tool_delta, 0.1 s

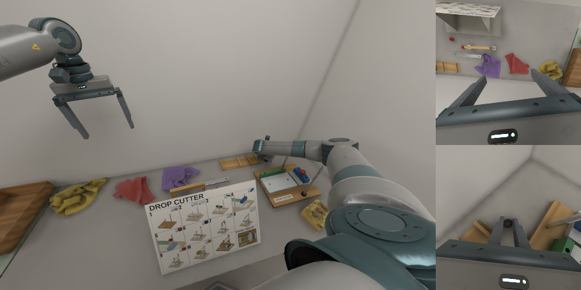R 338 722 706, 43 79 44, 71 0 -70, 25. L -379 286 423, 0 100 0, -89 0 -46, 128. Base. Camera 1570, 0 65 76, 100 0 0

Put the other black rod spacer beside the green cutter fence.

R527506466501500499486 L500500500500500500500 B500500500
